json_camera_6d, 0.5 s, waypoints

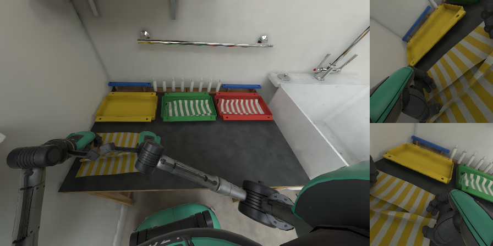R -177 107 510, -38 56 73, -3 -80 60, 29, tips 15 25 124, 24 69 125, 7 69 125, -10 41 66, -21 39 59. L -359 108 501, -18 59 79, 3 80 -59, 29, tips 15 -25 125, 23 -69 125, 6 -69 126, -10 -40 66, -21 -39 59. Base. Head -14 42. Camera 501, 4 -62 -79
{"right": {"position": [-0.177, 0.107, 0.510], "rotation": [-0.925, -0.209, -0.317, -0.026, -0.799, 0.601], "gripper": 0.029, "thumb": [0.015, 0.025, 0.124], "index": [0.024, 0.069, 0.125], "middle": [0.007, 0.069, 0.125], "ring": [-0.010, 0.041, 0.066], "little": [-0.021, 0.039, 0.059]}, "left": {"position": [-0.359, 0.108, 0.501], "rotation": [0.983, 0.083, 0.163, 0.031, 0.804, -0.593], "gripper": 0.029, "thumb": [0.015, -0.025, 0.125], "index": [0.023, -0.069, 0.125], "middle": [0.006, -0.069, 0.126], "ring": [-0.010, -0.040, 0.066], "little": [-0.021, -0.039, 0.059]}, "base": [0.000, 0.000, 0.000], "head": [-0.245, 0.733]}

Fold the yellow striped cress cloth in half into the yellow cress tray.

{"right": {"position": [-0.176, 0.099, 0.504], "rotation": [-0.938, -0.142, -0.315, -0.078, -0.802, 0.592], "gripper": 0.034, "thumb": [0.015, 0.022, 0.124], "index": [0.024, 0.071, 0.125], "middle": [0.007, 0.071, 0.125], "ring": [-0.010, 0.041, 0.066], "little": [-0.021, 0.039, 0.059]}, "left": {"position": [-0.359, 0.104, 0.491], "rotation": [0.986, 0.072, 0.150, 0.031, 0.804, -0.594], "gripper": 0.041, "thumb": [0.015, -0.019, 0.125], "index": [0.023, -0.075, 0.125], "middle": [0.006, -0.075, 0.126], "ring": [-0.010, -0.040, 0.065], "little": [-0.021, -0.039, 0.059]}, "base": [0.000, -0.001, 0.000], "head": [-0.245, 0.732]}
